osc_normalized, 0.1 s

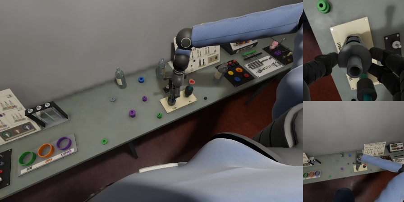R 588 -361 152, 1 1 -100, 97 -25 1, 49, tips 0 -36 176, 15 36 178, -15 35 178. Base. Head -21 57. Camera 122 -35 891, 51 -19 -84, -36 -93 0

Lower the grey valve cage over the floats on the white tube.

[0.003, 0.001, -0.001, 0.002, -0.001, -0.007, 0.57, 0.000, 0.000, 0.000, 0.000, 0.000, 0.000, 0.000, 0.000, 0.000, 0.000, 0.000, 0.000, 0.000, 0.000]
